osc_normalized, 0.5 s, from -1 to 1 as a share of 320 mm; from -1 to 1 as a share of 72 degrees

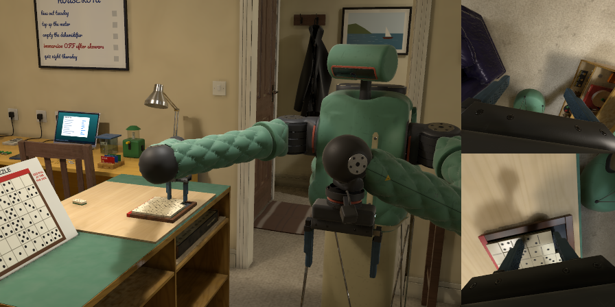R 82 -707 43, 0 0 -100, -3 100 0, 60. L 873 54 242, 0 0 -100, 0 -100 0, 110. Base. Camera 1747 164 652, -91 -35 -22, -36 93 1

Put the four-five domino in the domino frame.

[0.051, -0.139, 0.076, -0.004, -0.007, -0.015, -0.20, 0.000, 0.000, 0.000, 0.000, 0.000, 0.000, -1.00, 0.000, 0.000, 0.000]
